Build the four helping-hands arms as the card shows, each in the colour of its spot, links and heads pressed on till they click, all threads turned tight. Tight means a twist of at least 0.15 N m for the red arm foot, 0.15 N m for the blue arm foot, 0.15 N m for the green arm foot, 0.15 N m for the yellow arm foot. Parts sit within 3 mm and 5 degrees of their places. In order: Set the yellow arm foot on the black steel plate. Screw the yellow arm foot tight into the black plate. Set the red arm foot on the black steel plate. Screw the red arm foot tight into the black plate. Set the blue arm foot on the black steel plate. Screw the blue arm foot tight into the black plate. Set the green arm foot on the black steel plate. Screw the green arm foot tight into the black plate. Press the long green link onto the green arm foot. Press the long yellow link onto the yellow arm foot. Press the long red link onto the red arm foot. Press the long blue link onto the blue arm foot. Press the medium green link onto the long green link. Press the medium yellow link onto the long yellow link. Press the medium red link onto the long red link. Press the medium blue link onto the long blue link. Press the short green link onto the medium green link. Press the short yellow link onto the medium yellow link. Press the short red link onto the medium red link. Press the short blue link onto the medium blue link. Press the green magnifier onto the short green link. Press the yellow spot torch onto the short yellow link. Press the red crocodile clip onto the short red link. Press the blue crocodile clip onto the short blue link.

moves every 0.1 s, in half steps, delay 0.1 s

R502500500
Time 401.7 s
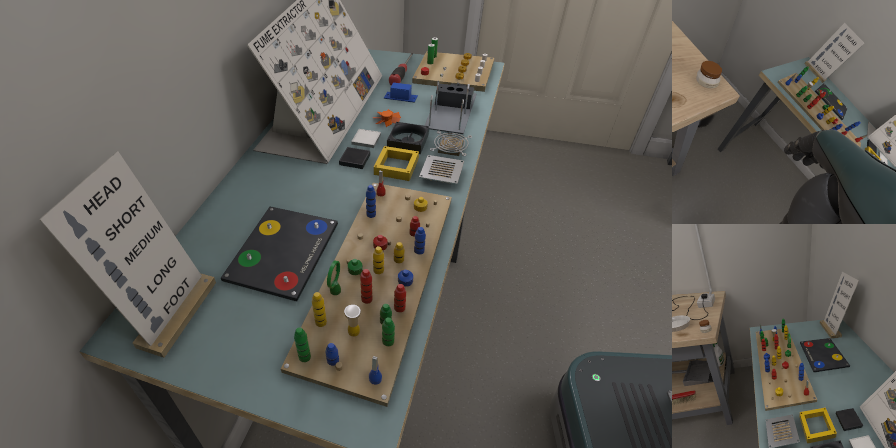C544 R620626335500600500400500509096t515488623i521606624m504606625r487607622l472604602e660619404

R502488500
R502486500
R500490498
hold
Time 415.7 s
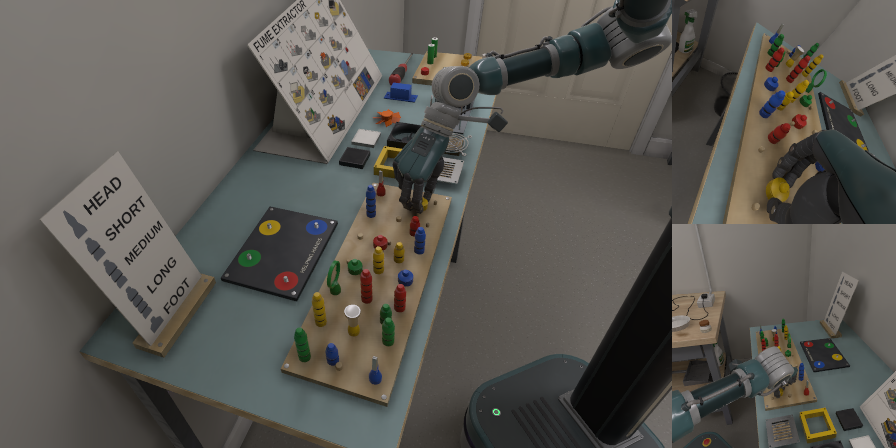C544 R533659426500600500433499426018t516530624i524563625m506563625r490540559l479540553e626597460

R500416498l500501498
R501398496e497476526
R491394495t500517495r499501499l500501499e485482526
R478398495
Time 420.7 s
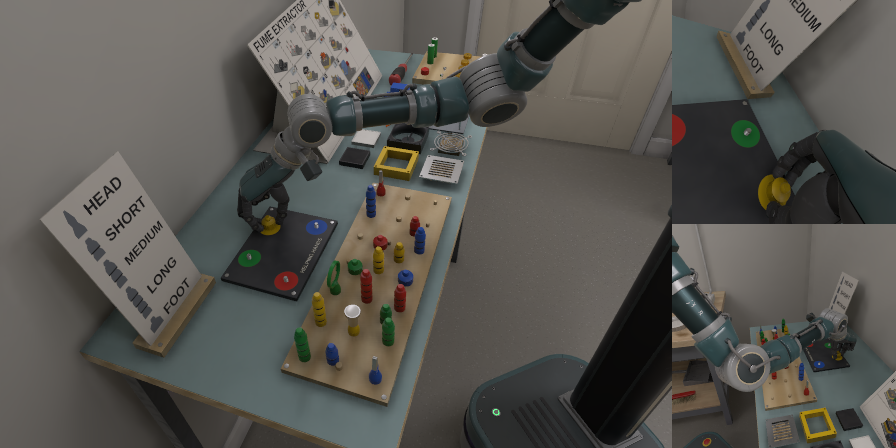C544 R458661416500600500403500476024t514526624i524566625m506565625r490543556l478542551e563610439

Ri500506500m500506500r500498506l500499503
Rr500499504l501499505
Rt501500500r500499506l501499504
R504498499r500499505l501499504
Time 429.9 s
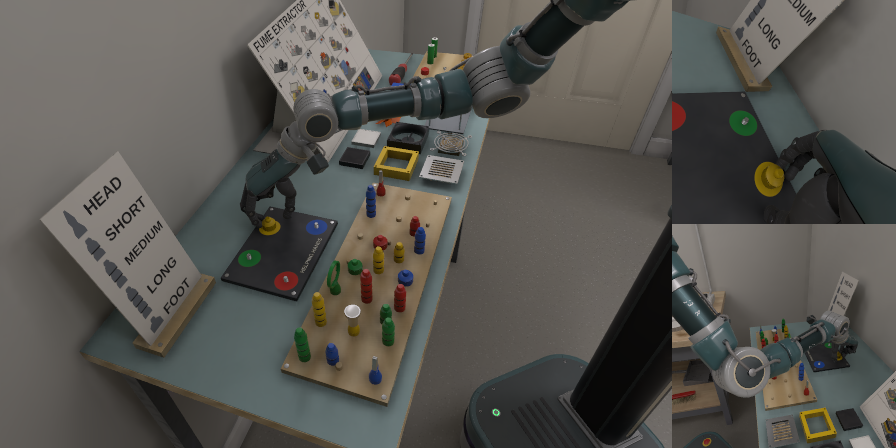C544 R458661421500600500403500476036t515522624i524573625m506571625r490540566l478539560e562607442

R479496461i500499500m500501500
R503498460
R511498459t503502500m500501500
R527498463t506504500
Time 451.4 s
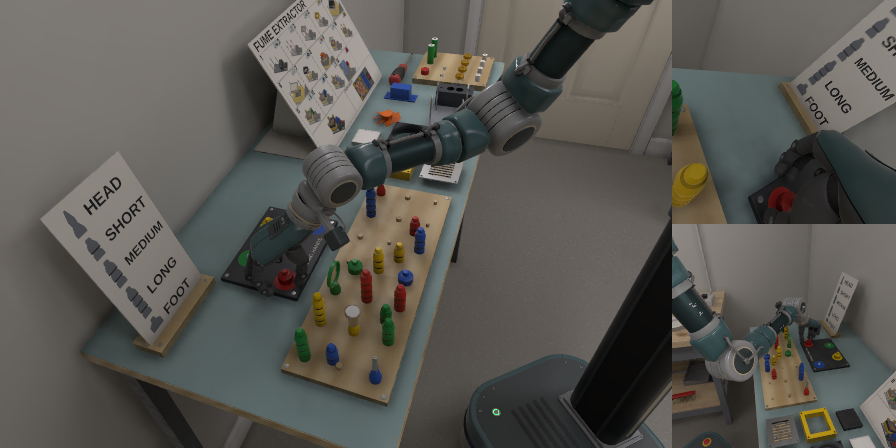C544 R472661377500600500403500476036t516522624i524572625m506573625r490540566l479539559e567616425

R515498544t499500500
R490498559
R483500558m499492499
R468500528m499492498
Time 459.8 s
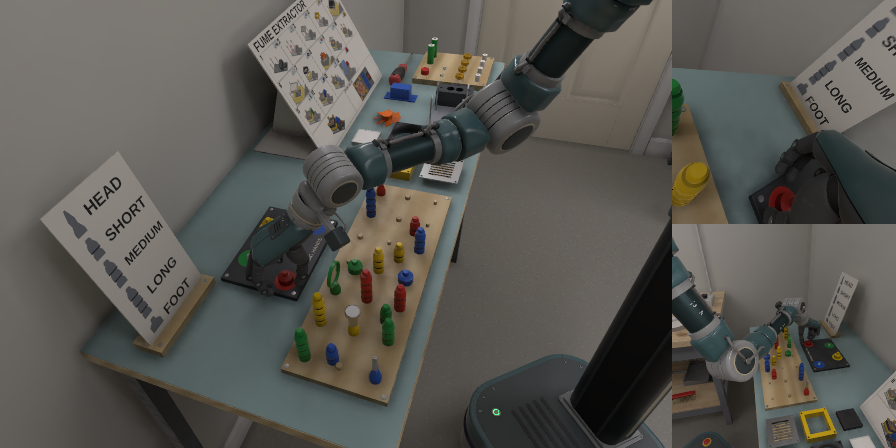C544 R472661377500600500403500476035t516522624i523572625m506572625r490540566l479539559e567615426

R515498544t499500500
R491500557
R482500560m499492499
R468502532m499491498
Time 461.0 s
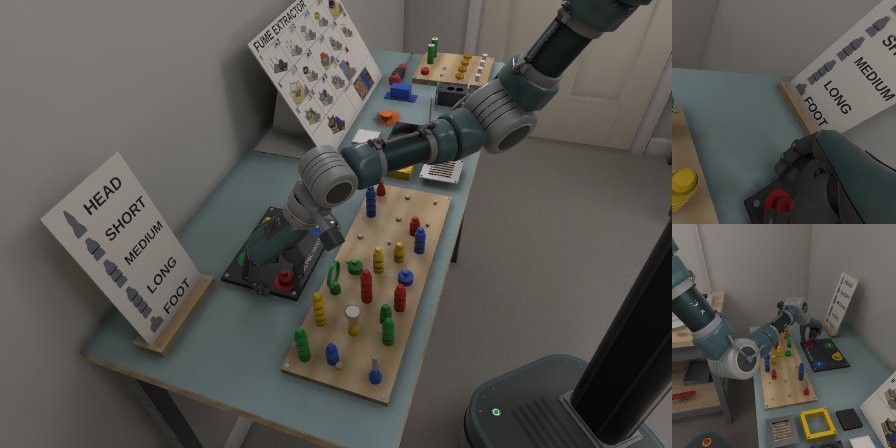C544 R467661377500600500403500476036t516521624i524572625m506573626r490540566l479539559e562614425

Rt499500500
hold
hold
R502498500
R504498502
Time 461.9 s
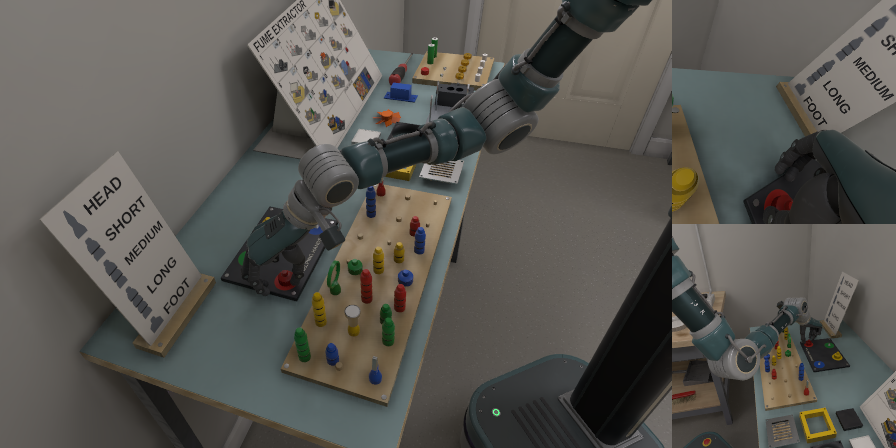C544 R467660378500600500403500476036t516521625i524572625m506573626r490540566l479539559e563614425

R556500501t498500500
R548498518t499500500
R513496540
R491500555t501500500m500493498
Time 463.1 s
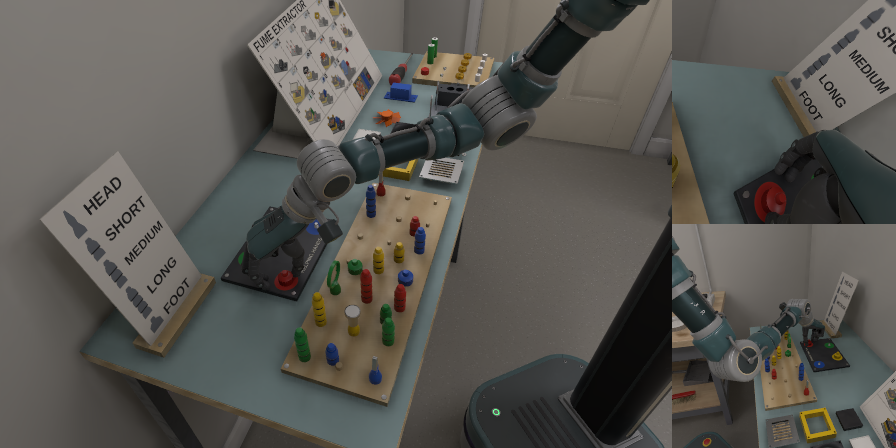C544 R467660379500600500403500476039t513518625i524572625m506572625r490540566l479539559e563614426

R556498491t503505500
R544500520t501502500
R513498542
R493500558t499499500
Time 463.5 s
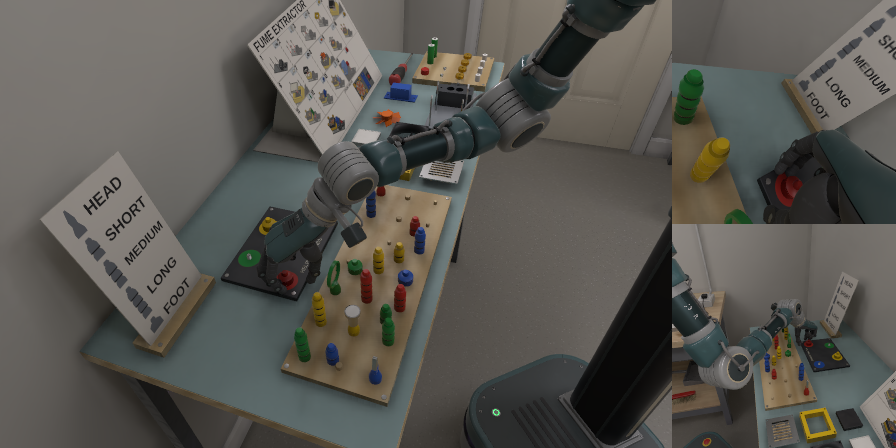C544 R474660380500600500403500475039t516522625i524572625m508580627r490540566l479539559e569615430

R482500560m498490498
R468500532m499489498
R454500496m500496499
R466498465m500501500
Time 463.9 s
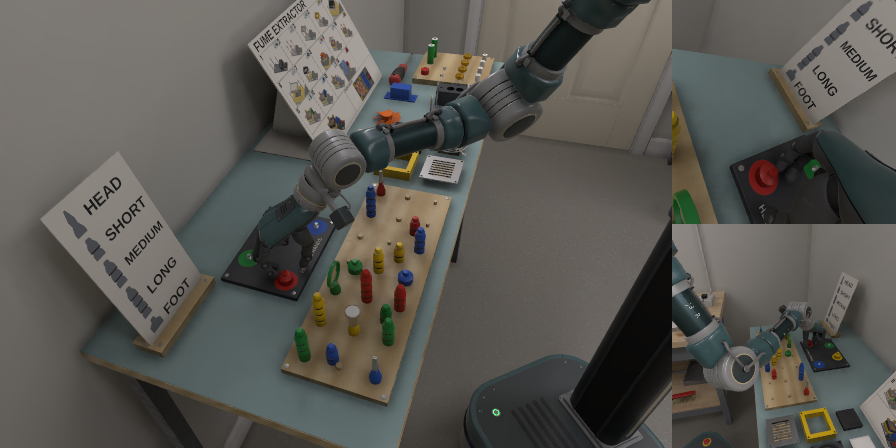C544 R468660387500600500403500476035t515521625i524573625m506570625r490540566l479539559e565613431

R489500458
R509500463
R512498467
R519500490t505504499
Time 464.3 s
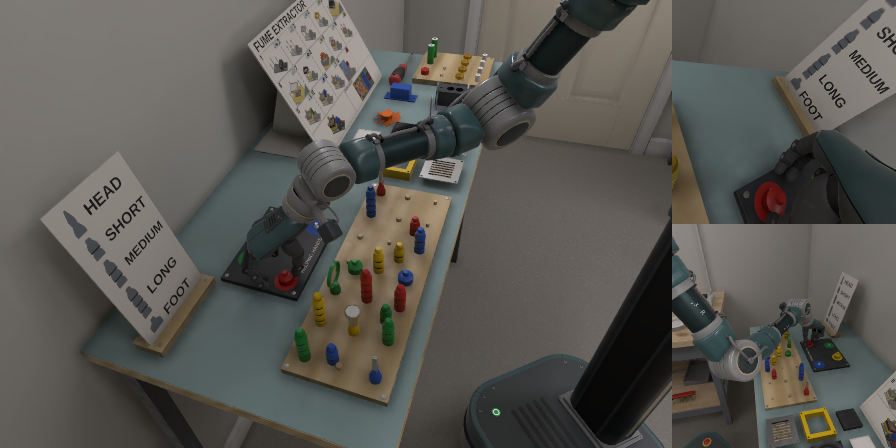C544 R467661379500600500403500476039t513518625i524572625m506572625r490540566l479539559e563614426

R522502517t504505499
R519504525t501502500
hold
R504500501t499499500
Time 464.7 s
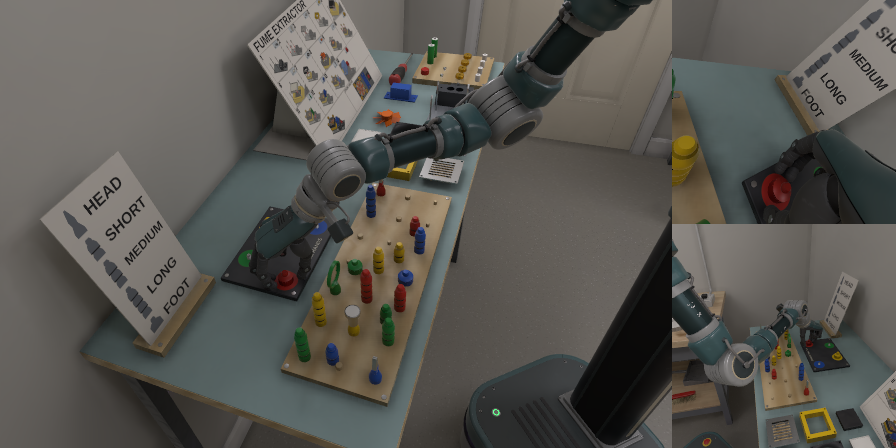C544 R470661382500600500403500476035t516522624i524572625m506572625r490540566l479539559e566614429

Rt499499500
R505500495
R521498480i500501500
R534496470
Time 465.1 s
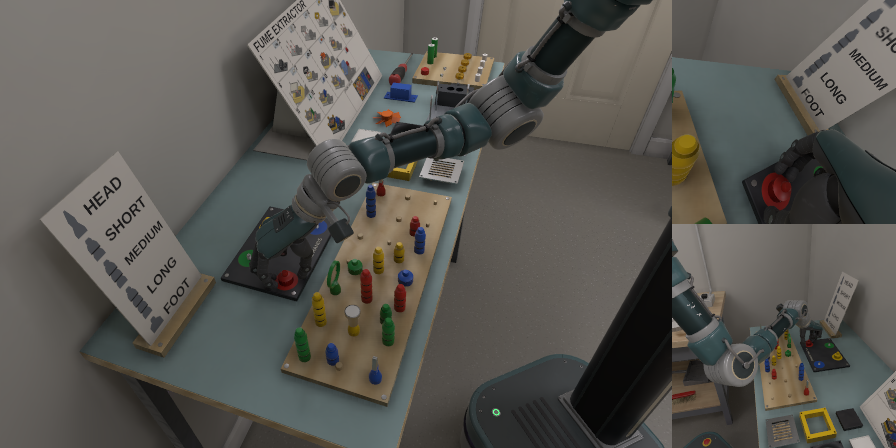C544 R471661381500600500403500476035t515522624i524572625m506572625r490540566l479539559e567615428

R525494493
R506496529
R493498554m500494499
R484500560m499491498
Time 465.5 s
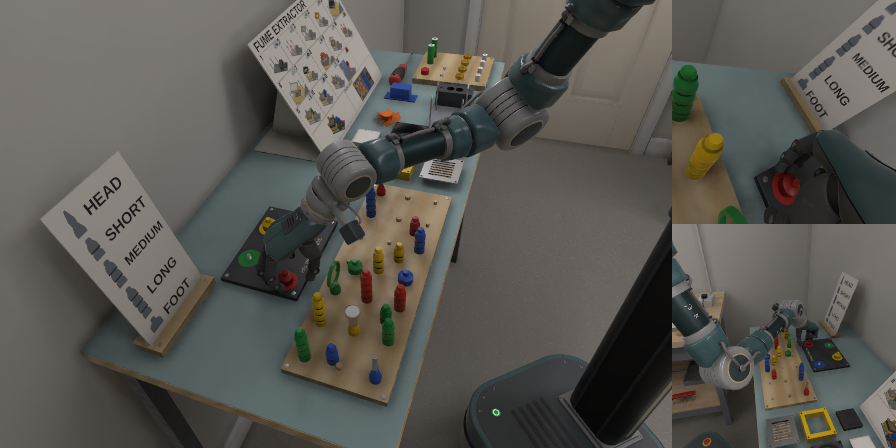C544 R473660383500600500403500475040t515521624i525577626m507577626r490540566l479539559e569615431

R468500530i499498500m499490498
R452500496i498493499m500496499
R464498465m500501500
R491498461i500499500
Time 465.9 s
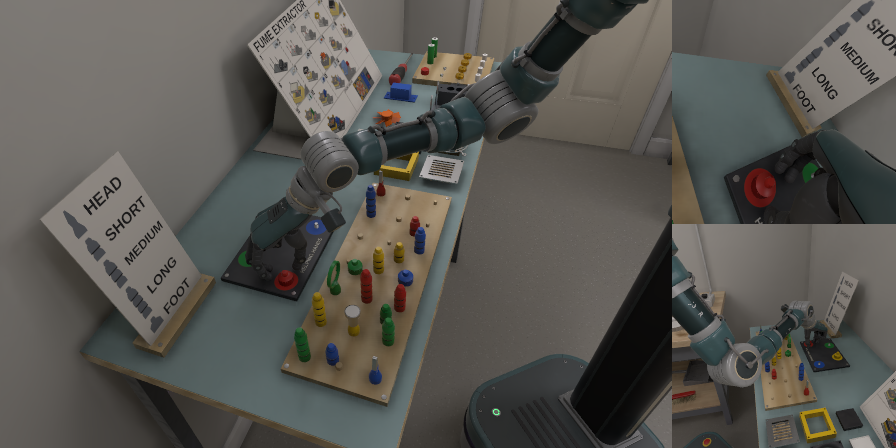C544 R465661384500600500403500476035t515521624i524572625m506570625r490540566l479539559e563613429

R509498463
R517498462t505503500m500501500
R536496470t507505500
R556498489t505506500
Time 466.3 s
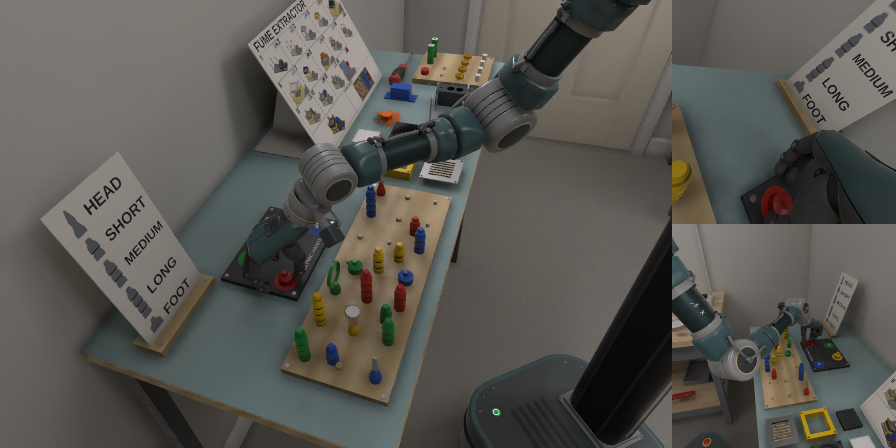C544 R469660377500600500403500476037t515520624i524572625m506572625r490540566l479539559e564615425

R544500520t501502500
R515498544t499500500
R490498559m499498500
R482500562m498493499
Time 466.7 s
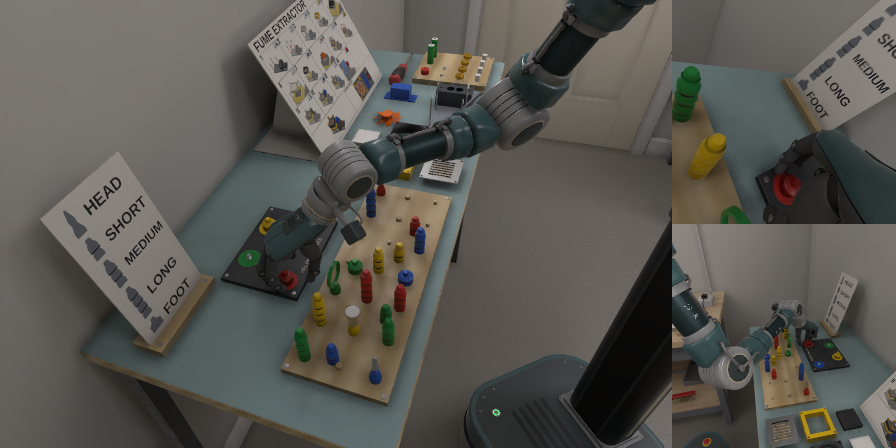C544 R473660382500600500403500475039t516522624i525573626m508579626r490540566l479539559e569615431

R466500530i499499500m498491499
R452500496i497494499
R466498465m501500500
R491500459i500499500m501501500
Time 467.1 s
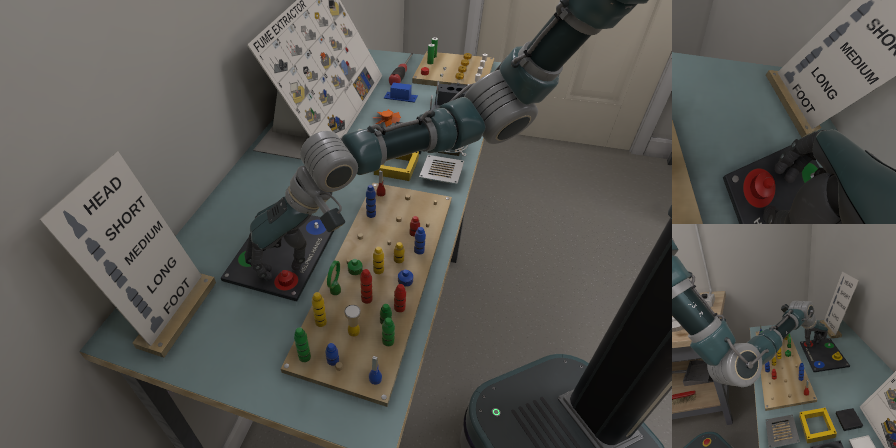C544 R465661384500600500403500476035t515521624i523572625m506571625r490540566l479539559e563613429

R509498461
R517498462m500501500
R538496471t507505500
R556498489t505506500
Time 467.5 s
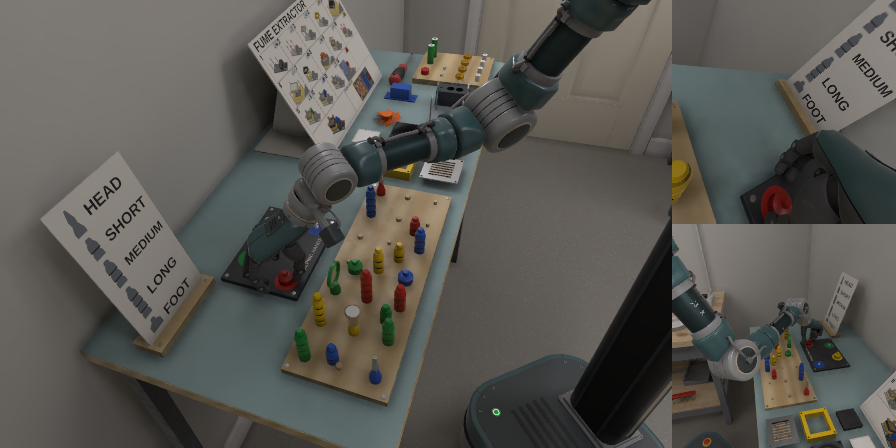C544 R469660377500600500403500476037t515520624i524572626m507572625r490540566l479539559e564615425

R544500520t501502500
R513498544t499500500
R491498557
R482500560t499499500m498493499
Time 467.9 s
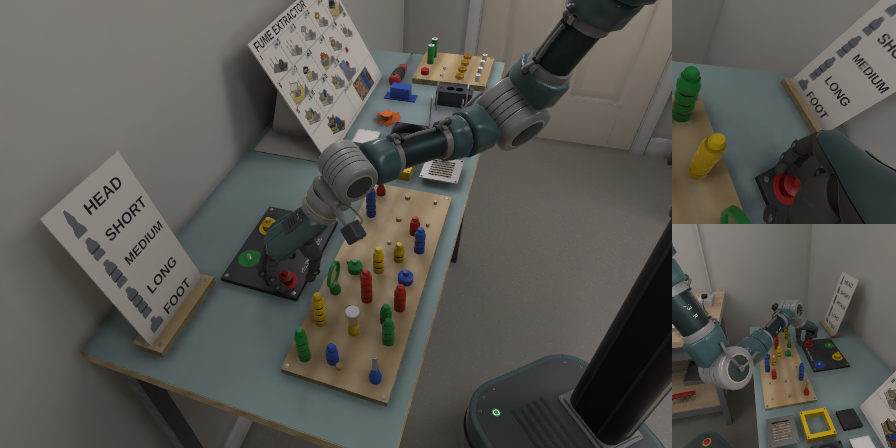C544 R473660382500600500403500475039t515522624i525573626m508579627r490540566l479539559e569615431

R466500530m498491498
R452500498
R466498467m500500499
R491500459m500501500
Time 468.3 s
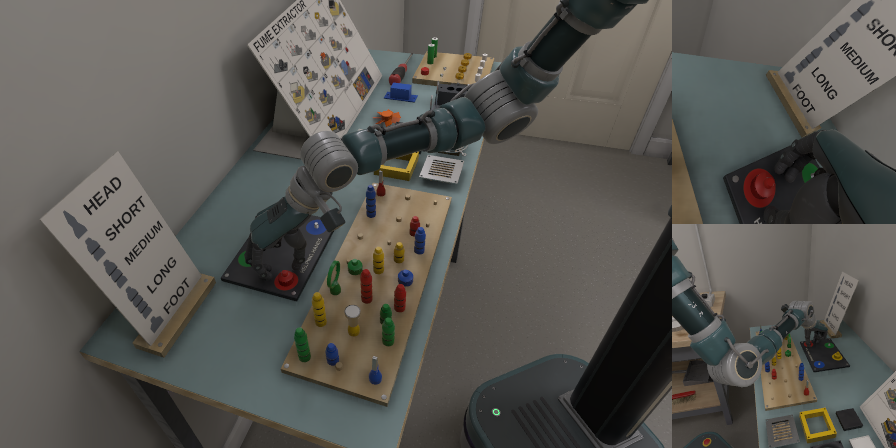C544 R466661384500600500403500476035t515521625i524572626m506571625r490540566l479539559e563613429

R509498461
R515498464t505502500
R518500488t507505500
R522502515t505506500
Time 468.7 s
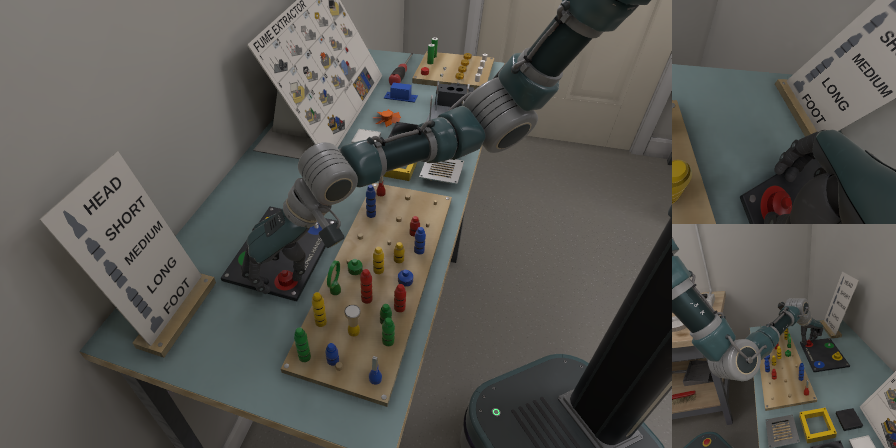C544 R468661378500600500403500475037t515520625i524572626m506572625r490540566l479539559e563614426

R519504525t501502500
hold
Rt498499500
Rt498498500
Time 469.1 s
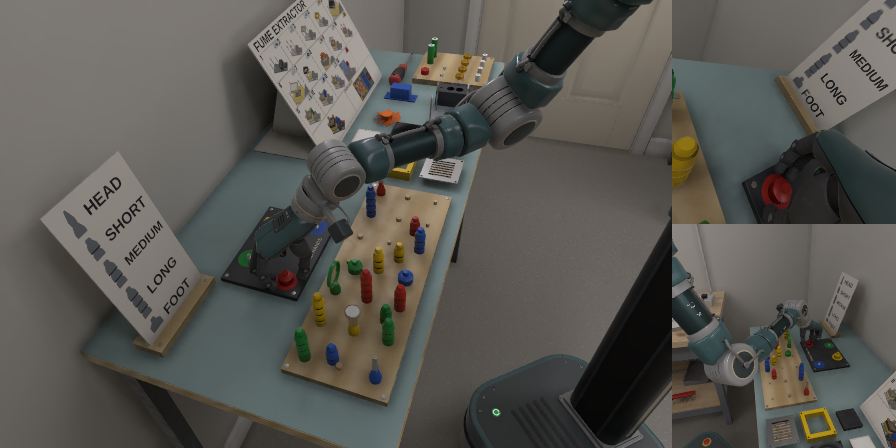C544 R470661381500600500403500476034t517523624i524572626m506572625r490540566l479539559e566614428

Ri500501500
R500502500t498498500
Rt498502500i500497500m500498501
R500502500t499505500i500495500m500496500
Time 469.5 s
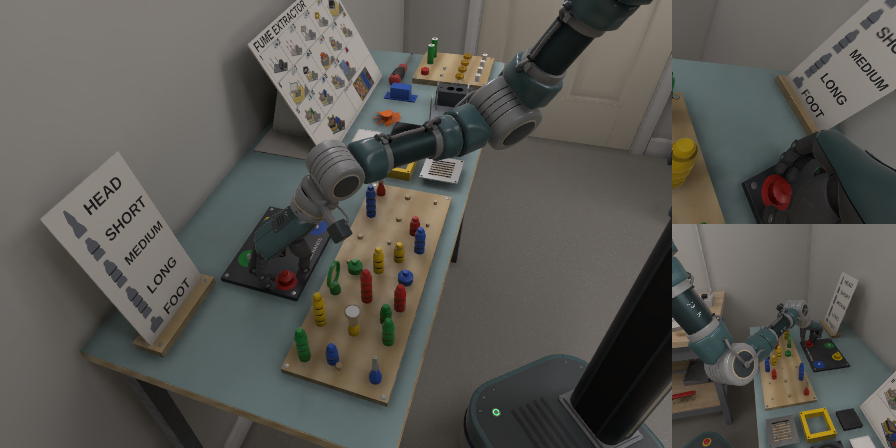C544 R469661381500600500403500476035t516522624i524571625m506572625r490540566l479539559e565614428

Rm500495500
Rt500505500i500495500m500495500
Rt500506500i500495500m500495500
Ri500495500m500495500
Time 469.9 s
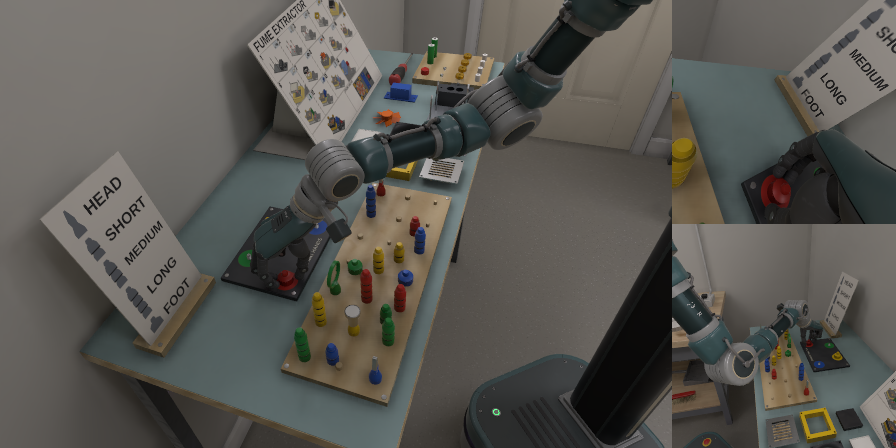C544 R469661381500600500403500476025t515525625i524565626m506566625r490540566l479539559e565614428

R500504500t500506500i500495500m500495500
Rt500507500i500494500m500500499
Rt500508499i500500499m500501499
Rt500509498i499497499m500496499
Rt501519494i498491497m500490497r500500497l500500498
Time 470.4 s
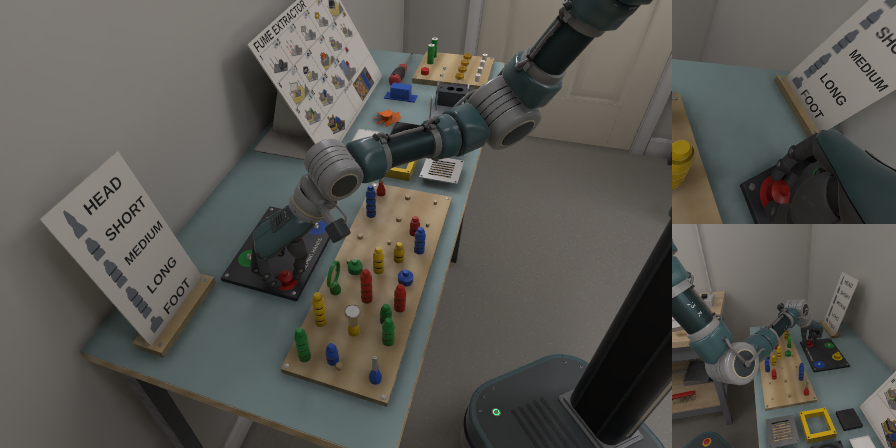C544 R469661381501600500403501476020t515528625i524562625m506564625r490540566l479539559e565614428

Rt503528489i498485495m499485495
R502504500500502502500t503530488i498485494m499486494r500500497l501500497
R502504500500516502500t503531488i497485494m500486494r500500497l501501497e505504491
R502502500500530502500r500500497
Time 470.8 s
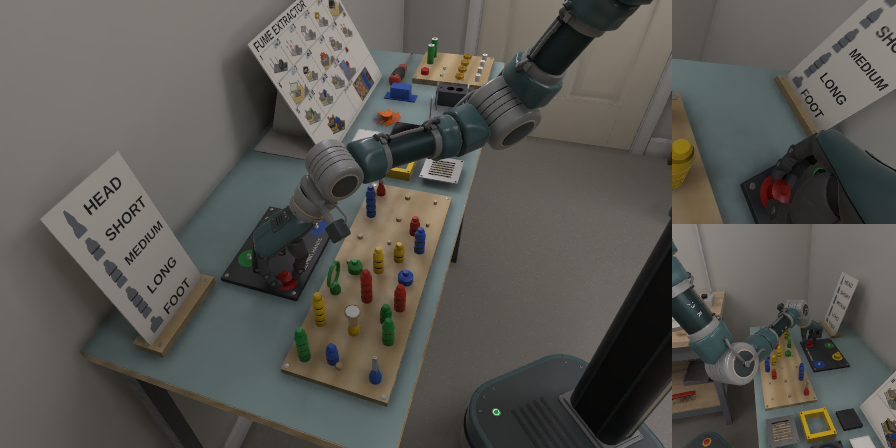C544 R469661381500600500402500479017t515529625i524560625m506562625r490540563l479539556e565615428

R502502500500540500500m500486494r500500497l500500498
R502504500500542500500r500500497l500500498
R502502500502542502500
R502502502502542502500t509530488i498487495m498485493r500501497l500501498
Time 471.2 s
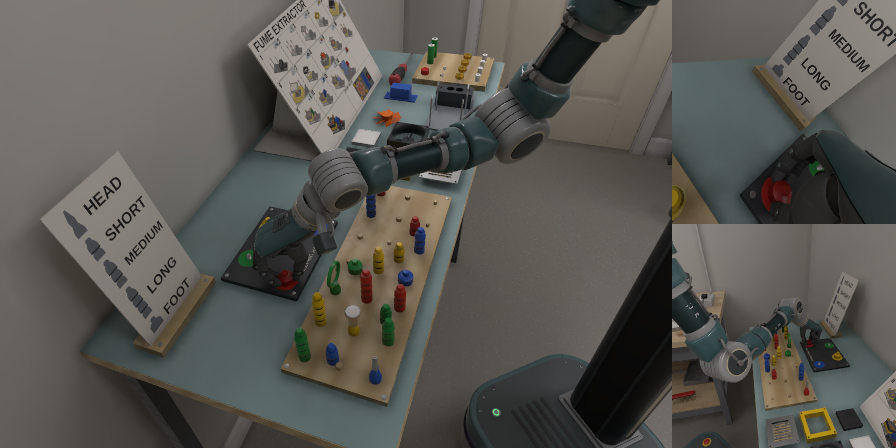C544 R469661381500600500400500506016t509530624i523559625m507563626r490540559l479540553e567617419

R501502504502544500500e494500471
R499502504500544500500t513530489i498488496m499483493l500501498e484496482
R499502504500544500500e477492491
R501502504500542500500t515530489r499501499l500501499e478494485
